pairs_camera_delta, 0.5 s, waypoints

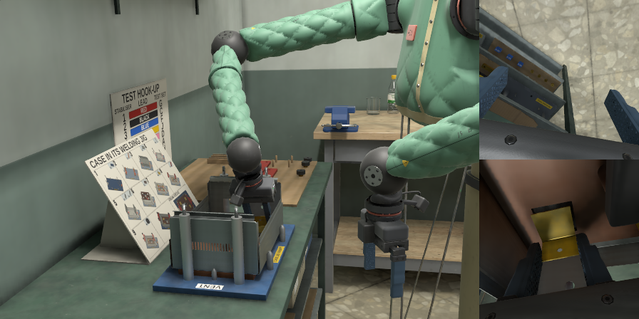R 53 157 1462, 20 81 55, -96 5 27, 39. L 272 222 1047, 4 97 24, 18 23 -96, 110. Base. Camera 583, -4 -97 -24

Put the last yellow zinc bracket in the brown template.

R: position x=-1 y=+8 z=+1 rotation rx=-0.8 ry=-0.3 rz=+1.4 grip=-10 | L: position x=+0 y=+0 z=+0 rotation rx=-0.1 ry=+0.0 rz=+0.0 | base forward=+0 left=+0 turn_left=+0.0
